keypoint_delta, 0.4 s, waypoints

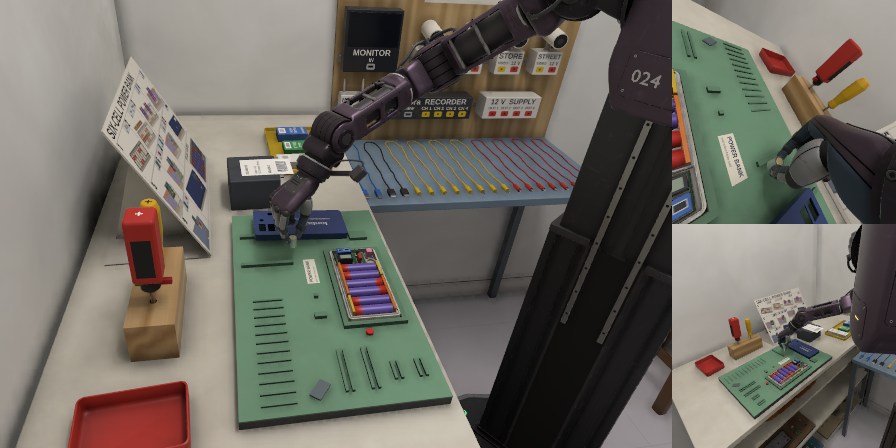R -44 529 755, 0 100 0, -73 0 -68, 2, tips 13 29 104, 13 51 105, 6 37 55, -8 34 49, -18 33 44. Base. Camera 603, 4 55 83, 100 -7 0

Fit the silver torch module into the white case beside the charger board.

R571492501496500496503500502t501509497i501492497m500501498r500501499l500501499 B500500500
